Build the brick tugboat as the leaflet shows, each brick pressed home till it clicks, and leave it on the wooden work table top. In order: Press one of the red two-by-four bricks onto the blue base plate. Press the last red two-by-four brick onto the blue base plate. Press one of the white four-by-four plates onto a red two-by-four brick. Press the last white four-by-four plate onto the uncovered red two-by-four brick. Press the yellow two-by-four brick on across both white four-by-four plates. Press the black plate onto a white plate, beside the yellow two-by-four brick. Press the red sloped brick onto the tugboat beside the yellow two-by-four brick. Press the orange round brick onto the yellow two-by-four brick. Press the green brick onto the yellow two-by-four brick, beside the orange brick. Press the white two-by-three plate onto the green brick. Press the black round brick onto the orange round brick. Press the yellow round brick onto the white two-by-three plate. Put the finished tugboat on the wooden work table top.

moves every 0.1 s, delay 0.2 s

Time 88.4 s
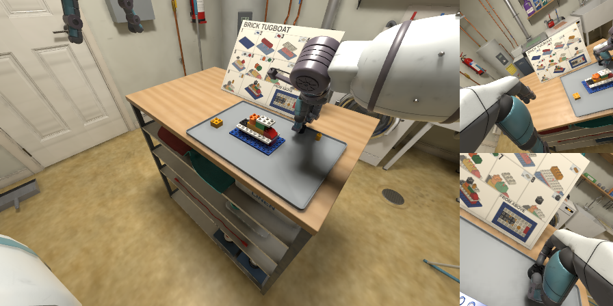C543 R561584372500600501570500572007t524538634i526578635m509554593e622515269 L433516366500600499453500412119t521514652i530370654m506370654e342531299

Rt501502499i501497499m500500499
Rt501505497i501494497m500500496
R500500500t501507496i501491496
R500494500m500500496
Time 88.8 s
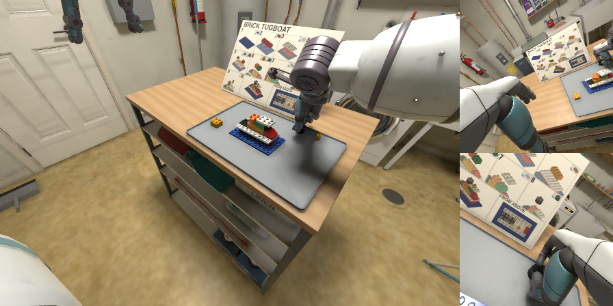C543 R561584372500600501570500572005t524540634i526578635m509554592e622515269 L433516366500600499453500412119t521514652i530370654m506370654e342531299

R500486500t501508496m500500496e499489499
R500476500m500500496
R498468500m500500496
R493461499499500500500
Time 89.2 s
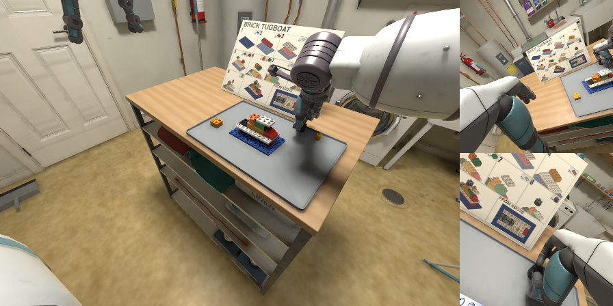C543 R561580372500600500570500572005t524540633i526577635m509554587e621511268 L433516366500600499453499412119t521514652i530370654m506370654e342531298

R485460498m500500496e490477502
R472467497e485479507
R461478495m500500496e479485514
R454490493e476491518
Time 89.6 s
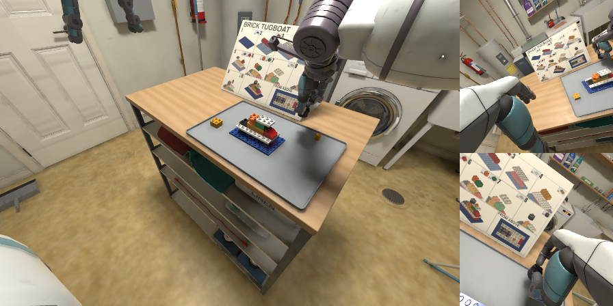C543 R557564372500600500570500572005t524540633i526577635m509554582e617503270 L433516366500600499453499412119t521514652i530370654m506370654e342531299

R452496494m500501498e474492519
R454500494e474495519
R458500494e475495517
R465501495500499500500e479497514
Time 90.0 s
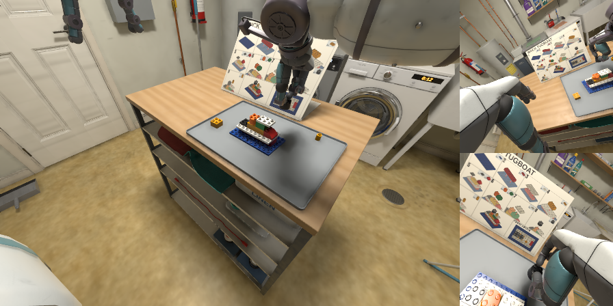C543 R537560369500600500570500572006t524540633i526577635m509555579e606499277 L433516366500600499453499412119t521514652i530370654m506370654e342531298

R471502496e482499512
R479505497e487501509
R486506498
R494504499
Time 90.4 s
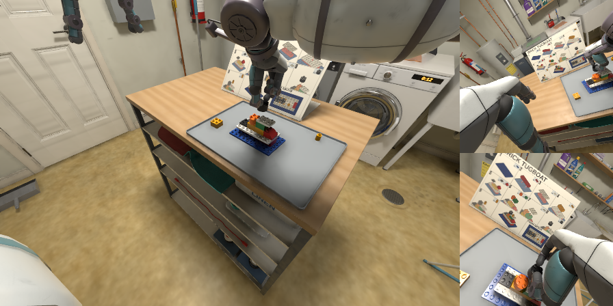C543 R523560367500600500569500572006t524540633i526577635m509555579e600499282 L433516366500600499453499412119t521514652i530370654m506370654e342531299

hold
hold
hold
R498504500501500500500
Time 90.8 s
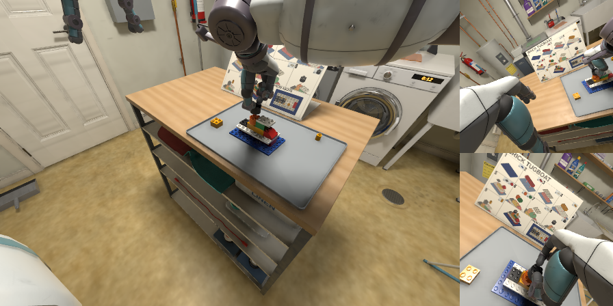C543 R520562366500600500569500572006t524540633i526577635m509555579e597499283 L433516366500600499453499412119t521514652i530370654m506370654e342531299

R497508500502500500500
R498508499502500500500
R500505500
R502503500
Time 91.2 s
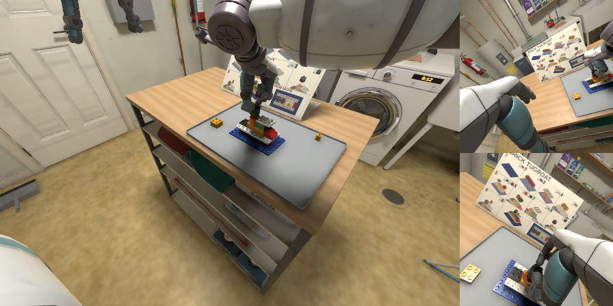C543 R519564366500600502569499572006t524540633i526577635m509555579e598500284 L433516366500600499453499412119t521514652i530370654m506370654e342531299

R502503500
R502503500
R502503500
R501502500
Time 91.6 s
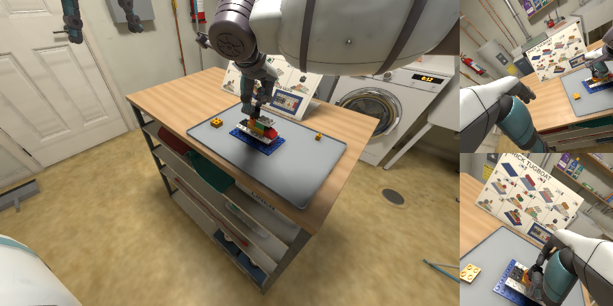C543 R519565366500600502569498572006t524540633i526577635m509555579e598501284 L433516366500600499453500412119t521514652i530370654m506370654e342531299

R500503500
R500506500t501507497i501493498
R500509500t501508496i501492497
R501511500
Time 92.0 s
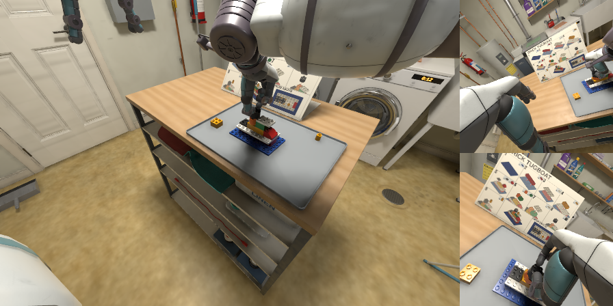C543 R520566367500600502569498572006t524540633i526577635m509555579e598502284 L433516366500600499453500412119t521514652i530370654m506370654e342531299

R500512500t501508497
R500512500
R500512501
hold
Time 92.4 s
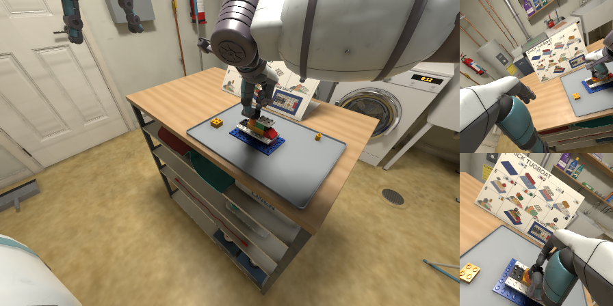C543 R520567367500600503569498572006t524539632i526577634m509555579e599503285 L433516366500600499453500412119t521514652i530370654m506370654e342531299

hold
R500505501t501504499i501495499e499498500
R500500500t500500501i500499500e499495499
R500499500t500499500i500501500
R500498500
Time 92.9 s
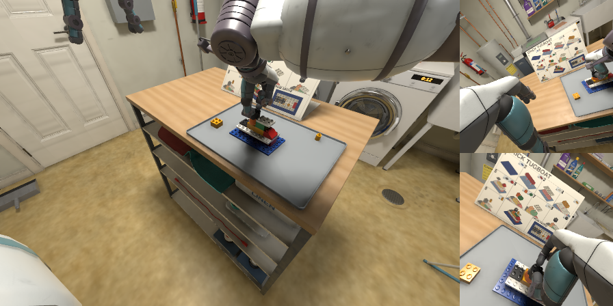C543 R520567366500600503569498572007t524539633i526577634m509555579e598502284 L433516366500600499453500412119t521514652i530370654m506370654e342531299

R502492500500499500500t500498500i500502500
R506487500500497500500t500497500i500503500m500499505
R517488498500493500500i499503501m500498509
R530494497500489500500t500502501i500499501m500499513e531498477
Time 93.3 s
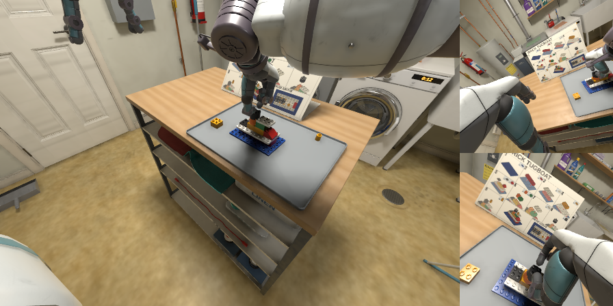C543 R521564366500600502568498574009t524537633i526579634m509555580e600501283 L433516366500600499453500412119t521514652i530370654m506370654e342531299

R541498496499486500500t500501500i500500501
R546499496499484501500t500504499i500497499m500501503
R548499496500482501500t500501500i500498500m500501502e545512462
R548500496500482500500i500498499m500500501e542510460
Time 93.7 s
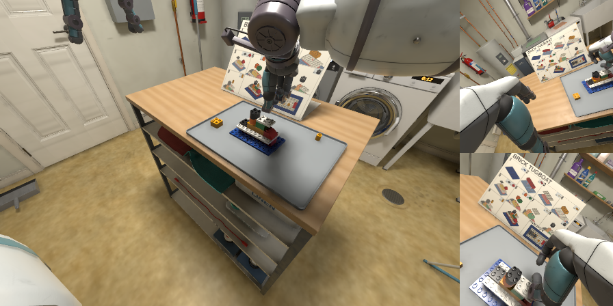C543 R537562365500600501552499586008t524538633i526579635m509554592e615502271 L433516366501600499453500412119t521514652i530370654m506370654e342531299

R547500495500483500500t500503499i500496499m500500498e538511460
R547500495499483501500t500501500i500500501m499500500
R548501496499483501500t500501500i500498500m499500500
R546503497500483500500t500499501i500501501m500500502e527514464
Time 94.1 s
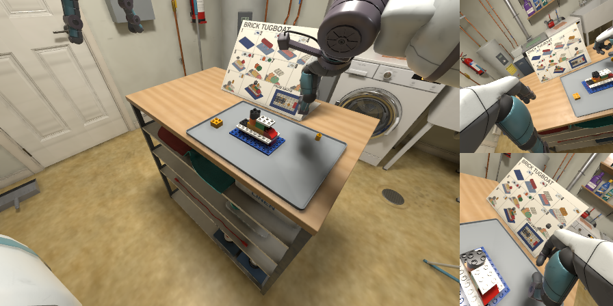C543 R558562363500600501527500596004t524540632i527576634m509554591e632507254 L433516366501600499453500412119t521514652i530370654m506370654e342531299

R533516497500483500500i500501500
R517528498500484500500
R506535500500487500500
R502531501500489500500
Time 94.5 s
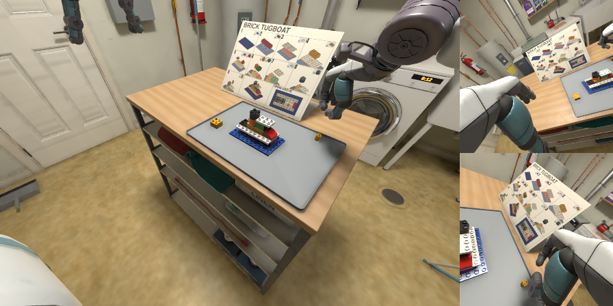C543 R571567362500600500505500600005t524540633i526577635m509554593e640513244 L433516366501600499453500412119t521514652i530370654m506370654e342531299

R500524500500492500500
R500517499500495500500e501507500
R500509500
hold
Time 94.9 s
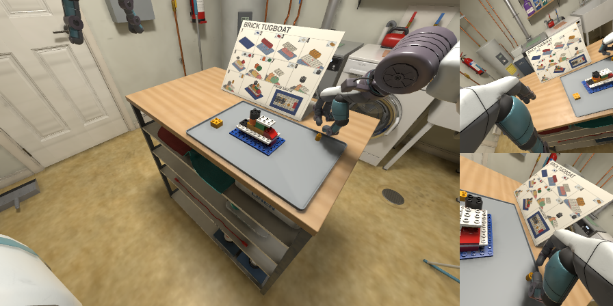C543 R573579362500600500489500599006t524539633i526577635m509554593e643522242 L433516366500600499453499412119t521514652i530370654m506370654e342531299

hold
hold
R500505499
R500509498
R501510499
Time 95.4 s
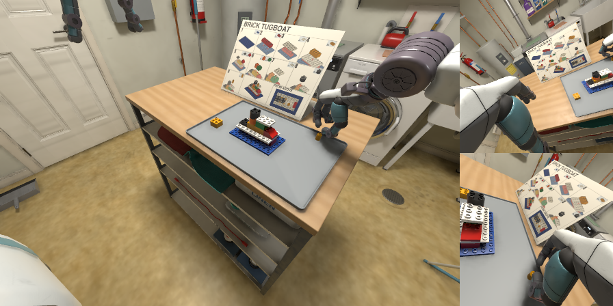C543 R573580362500600500489500599006t524539633i526577635m509554593e643522242 L433516366500600499453500412119t521514652i530370654m506370654e342531299

R501508500
R500507500
R500505500
R500503500
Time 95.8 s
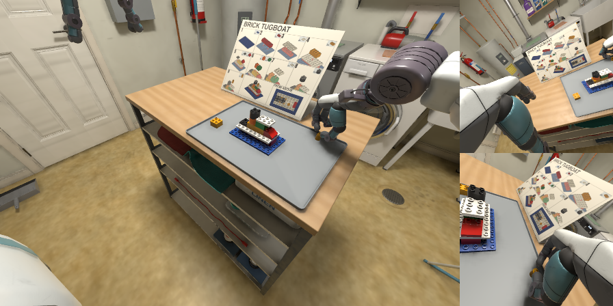C543 R573584362500600500489500599006t524539633i526577635m509554593e643524242 L433516366500600499453499412119t521514652i530370654m506370654e342531298

hold
hold
hold
Rt500504500i500497500
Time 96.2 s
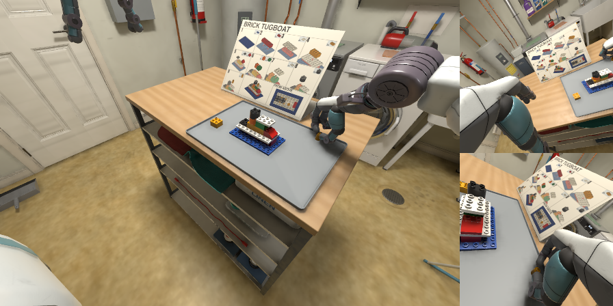C543 R573585362500600500489500599005t524540633i526577635m509554593e643525242 L433516366500600499453499412119t521514652i530370654m506370654e342531299

Rt500505500i501495500
hold
Rt500503500i501495500
Rt500499500i500499500
Rt500501498i500498498m500500498
Rt500503498i500497498m500499496
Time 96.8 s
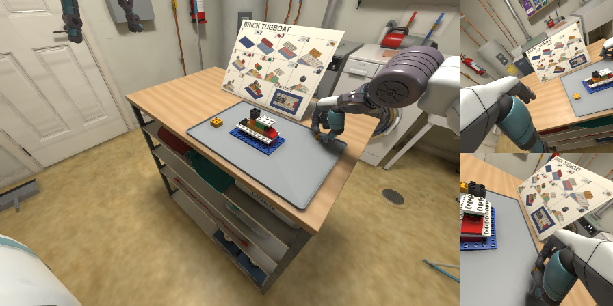C543 R573585362500600500489500599000t524543634i527573636m509554593e643525242 L433516366500600499453500412119t521514652i530370654m506370654e342531299

Rt501505498i501496498
R500496500m500500496
R500488500500501500500t501506498i501495498m500500496
R500477500500506500500i501494498m500500496e498484500
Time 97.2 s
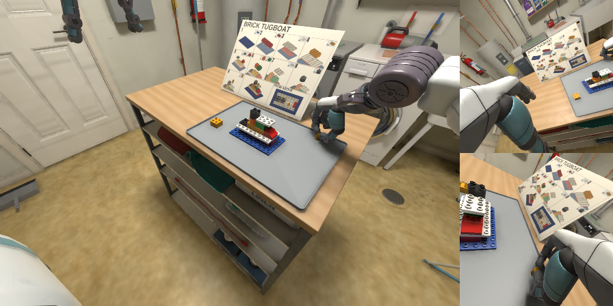C543 R573585362500600500489500599000t524543633i527573635m509553589e643525242 L433516366500600499453499412119t521514652i530370654m506370654e342531299

R499466500500512500500m500500496e495477503
R493459500500516500500e492473507
R484458499500518500500t501506497i501494497m500500496e487471513
R473466498499519499500
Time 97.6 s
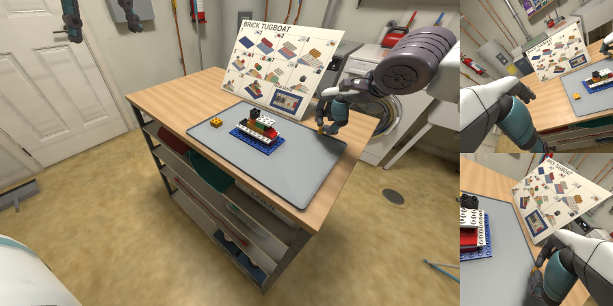C543 R573574362500600500501500600000t524543633i528572636m509554584e641517243 L433516366500600499453499412119t521514652i530370654m506370654e342531299

R463477498499519499500m500501497
R455489497500519499500
R452496497500519499500e467480537
R451499497500519499500m500501498e463480538
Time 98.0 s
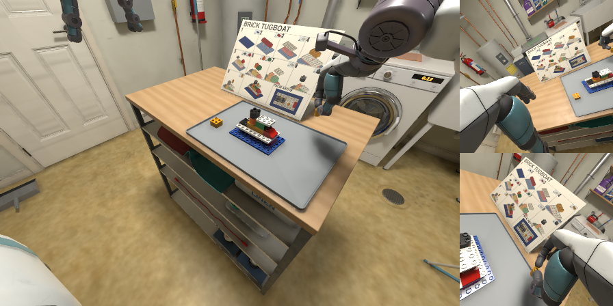C543 R560560360499600500529500596000t524543633i528572636m509554580e632506254 L433515366500600499453499412119t521514652i530370654m506370654e342530299

R452500497500519500500e460483538
R455502497499518500500e460488536
R460501498499516499500e462490532
R468504497500512499500e469495525
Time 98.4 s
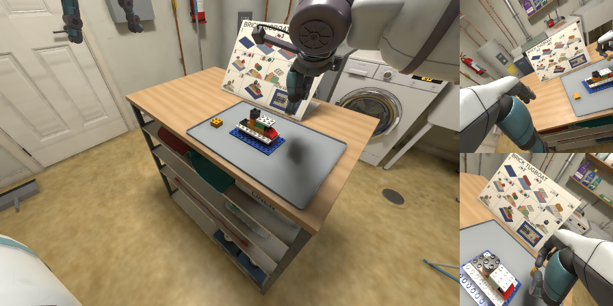C543 R539560359499600501555500583000t524543633i528572636m509556578e616499269 L433516366500600499453499412119t521514652i530370654m506370654e342530299

R478505498500508500500e478498517
R488505499499505500500
R496502500
hold
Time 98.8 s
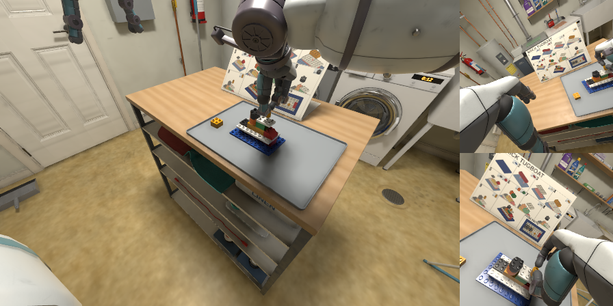C543 R527562358500600500568500573000t524543633i528572636m509556578e606498278 L433516366500600499453499412119t521514652i530370654m506370654e342531299

hold
R500502498506500503500
R499504496511500506500
R500505497508500505500
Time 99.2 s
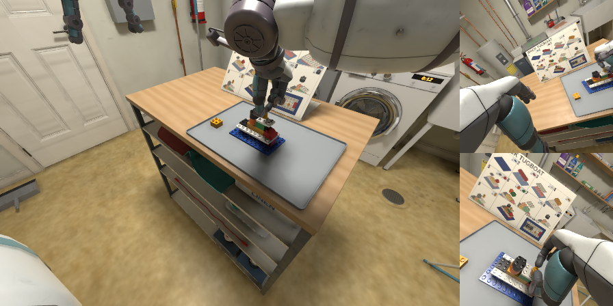C543 R526562358500600501569500572000t524543633i528572636m509556578e607499277 L433516366500600499453499412119t521514652i530370654m506370654e342531299

R501503499
R501503501
R501503501500500500500
R501503500
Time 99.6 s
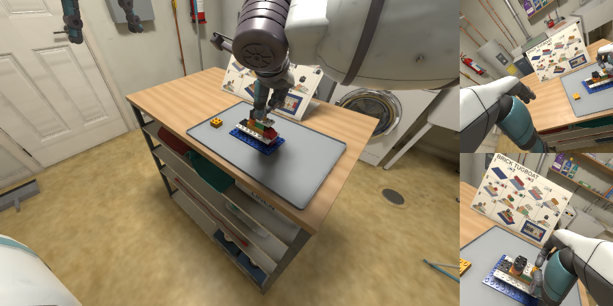C543 R526564358494599510569497572000t524543633i528572636m509556578e610501275 L433516366500600499453500412119t521514652i530370654m506370654e342531299

R501502500
R501503500
R501504500
R501506501
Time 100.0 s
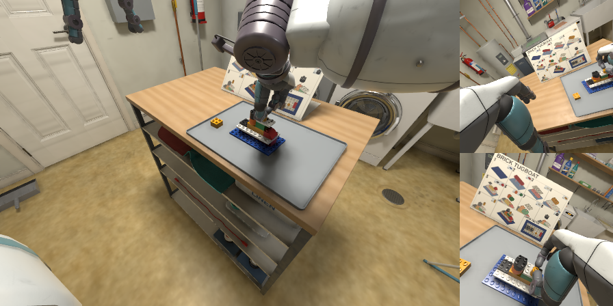C543 R526565358494599510569497572000t525543633i528572635m509556578e610502275 L433516366500600499453500412119t521514652i530370654m506370654e342531299

R500507501
R500508501
R500507501
hold
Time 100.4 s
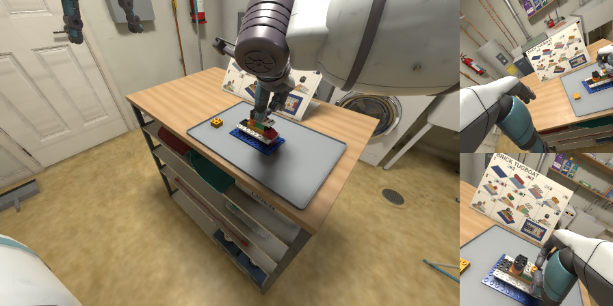C543 R526566358494599510569497572000t524543633i528572635m509556578e611503276 L433516366500600499453500412119t521514652i530370654m506370654e342531299

R500505501
hold
hold
R500508500
R500511500e499501501
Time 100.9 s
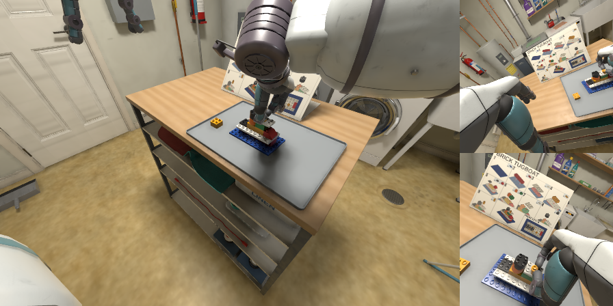C543 R526567358494599511569496572000t524543633i528572635m509556578e611503276 L433516366500600499453500412119t521514652i530370654m506370654e342531299

R500510501
hold
hold
hold
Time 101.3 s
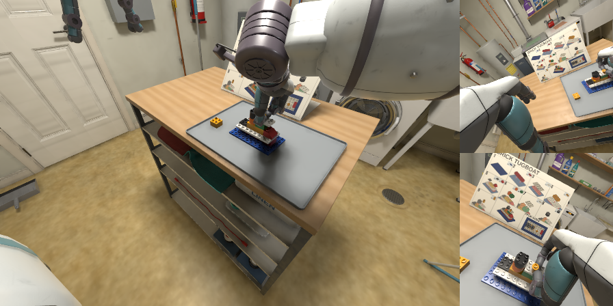C543 R526568358494599511569496572000t524543633i528572635m509556578e611503276 L433515366500600499453500412119t521514652i530370654m506370654e342531299

R500502500t501505499i500496499
R500500500t500502500i500498500
R500499500t500499500i500501500
hold
Rt500498500i500501500
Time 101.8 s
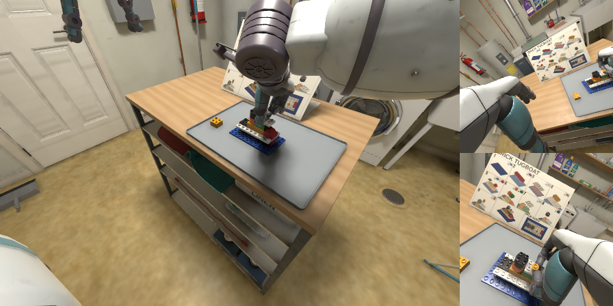C543 R527568358494599510569497572001t524543633i527572635m509556578e611503275 L433516366500600499453499412119t521514652i530370654m506370654e342530298

Ri500501500
Rt500497500i500503500
Rt500495500i499508500m500499504
Ri499506500m500499507
Rm500501509
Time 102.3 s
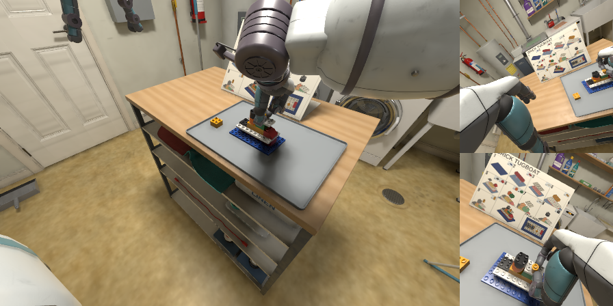C543 R527568358494599510569497572006t524539633i527576635m509555579e611503275 L433516366500600499453499412119t521514652i530370654m506370654e342530298

Ri499501500m500500508
R499498501496500496500t500499500i499501500m500500507
R497497502491500492500m500499505
R495496504489500490500
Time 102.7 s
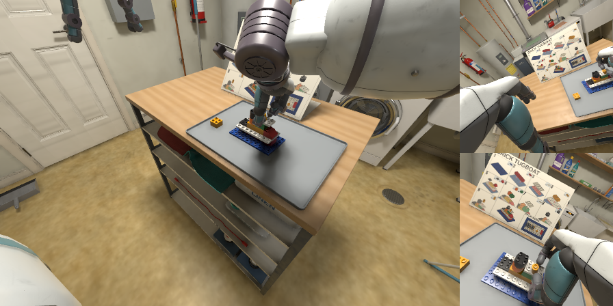C543 R527568358496600508569497572010t524536633i526580635m509555590e609502276 L433516366500600499453499412119t521514652i530370654m506370654e342530299

R496496504489500489500
R497495504489500489500e471486514
R497496503489500490500e471487513
R496497503489500490500
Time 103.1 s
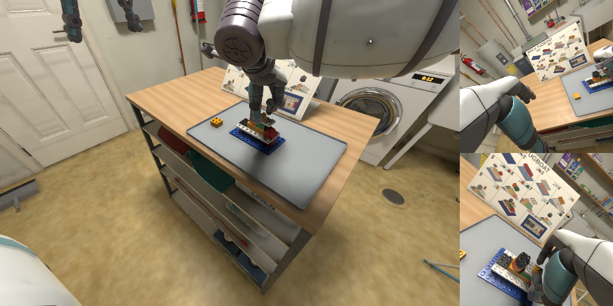C543 R526566358512599491569498573011t524536633i526581635m509554592e598497282 L433516366500600499453499412119t521514652i530370654m506370654e342530298

R496497503490500490500
R498497503494500494500
hold
hold
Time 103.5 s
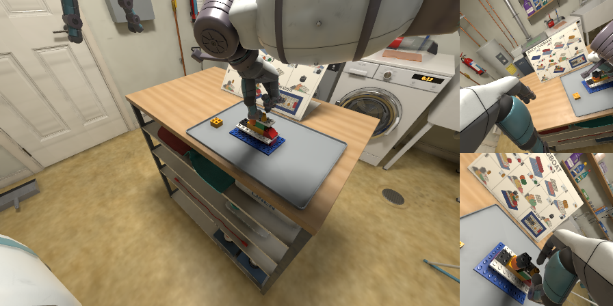C543 R525564359523595478569500573011t524536633i526581635m509554592e589494286 L433516366500600499453499412119t521514652i530370654m506370654e342530298

R501500499500500500500
hold
R500502500
R500503499t500502500i500499500
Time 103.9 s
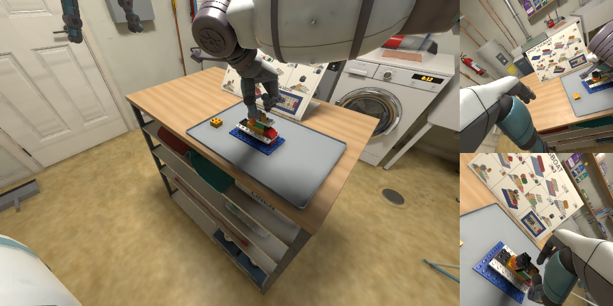C543 R525564359524595478569500573011t524536633i526581635m509554592e587494287 L433516366500600499453500412119t521514652i530370654m506370654e342531299

R501502499t500505500i500495500
hold
Ri500495500
Ri500495500
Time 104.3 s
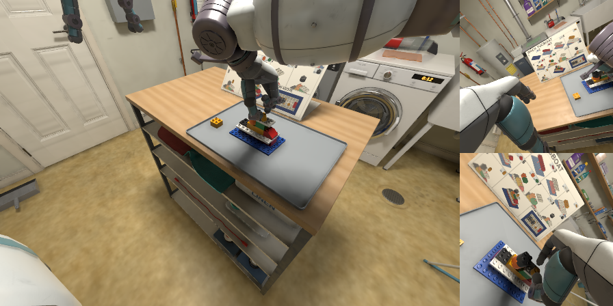C543 R525565358524595478569500573005t524540633i526577635m509554592e588494287 L433516366500600499453499412119t521514652i530370654m506370654e342531299

Rt500501500i500495500
Rt500502500i500495500
Rt500503500i500499500
Rt500499500
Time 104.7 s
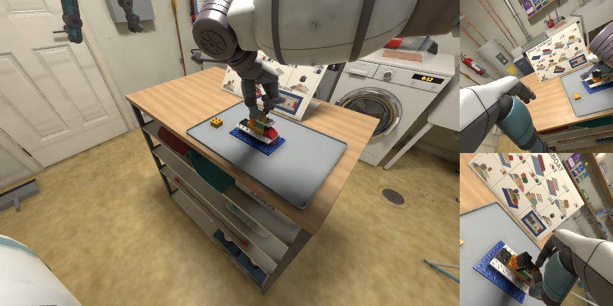C543 R525565358524595478569500573001t524541633i527572636m509554592e588494287 L433516366500600499453499412119t521514652i530370654m506370654e342531299

Rt501502499i501497498m500500499
R500500500i501496498m500500497
R500498500503500503500t501503499m500499496
R500496500506500506500t500503499i500496499m500500496
R501495498509500509500t500504499m500500496
R503495497511500512500t500505498i501496498m500500496e527502485
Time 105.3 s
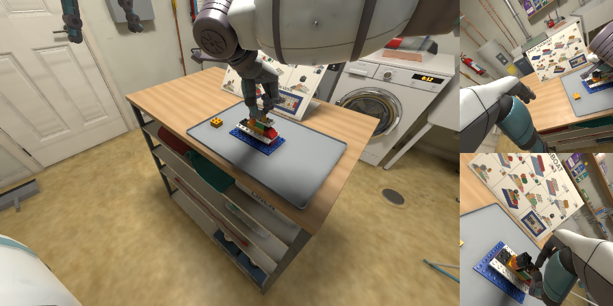C543 R525565359522595479569500573001t524542633i527571635m509554590e589494286 L433516366500600499453499412119t521514652i530370654m506370654e342531298

R504495497512500513500t500506498i501495498m500500496e532505482
R505496496511500512500i501494497m500500496e530508483
R503499498506500508500t501507497
R501500500502500503500i501493497m500501497
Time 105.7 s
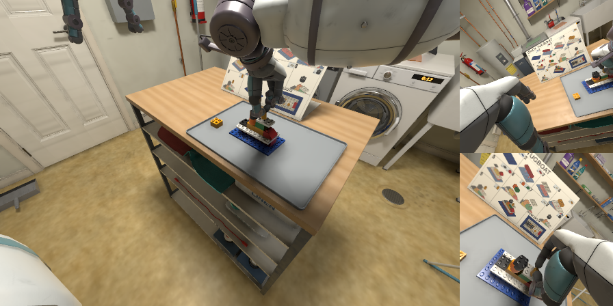C543 R526563358505600496569499573000t524542633i527571636m509554584e603497279 L433516366501600499453500412119t521514652i530370654m506370654e342531299

hold
hold
R499501499503500501500m500501498
R499502498507500501500
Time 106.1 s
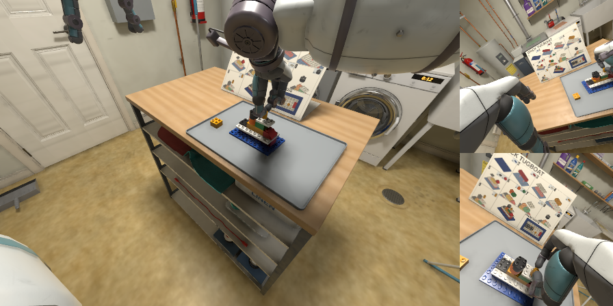C543 R526563358500600500569500573001t524542634i527571636m509555581e605498278 L433516366500600499453499412119t521514652i530370654m506370654e342531298

R500503498
R500504499
hold
R501503501
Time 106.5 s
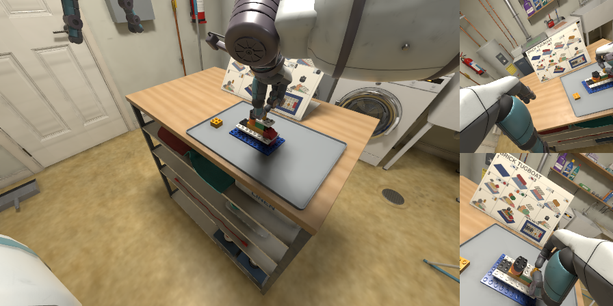C543 R525563358499600506569496573001t524542634i527571636m509556579e607499277 L433516366500600499453500412119t521514652i530370654m506370654e342531299

R502502500
R502502500
R501502500
hold
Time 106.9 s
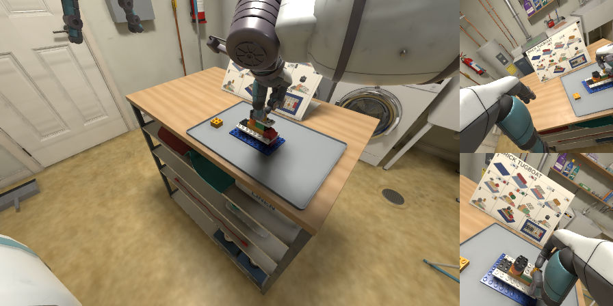C543 R526565358499600506569496573001t524542634i527571636m509556579e607500277 L433516366500600499453499412119t521514652i530370654m506370654e342531299

R500502500
hold
hold
R500504500
